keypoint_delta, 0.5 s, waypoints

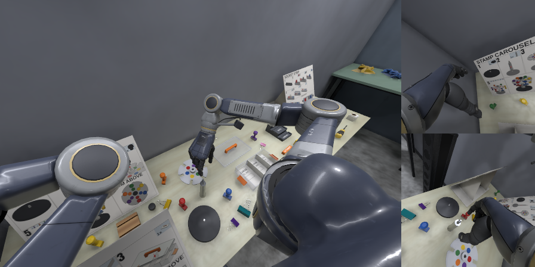R 20 475 325, 8 99 -8, -53 -3 -85, 36, tips 15 12 124, 15 82 125, 6 44 74, -10 40 66, -21 39 60. L -491 296 64, -1 100 0, 81 0 -58, 96, tips 15 12 123, 21 -106 124, 4 -106 125, -13 -107 122, -28 -104 102. Base. Camera 670, 0 68 73, 100 0 0

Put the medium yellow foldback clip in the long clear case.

R383511452505499510514500495t500499500i499500500m500500500r500500500l500500500 L500500500 B501500500
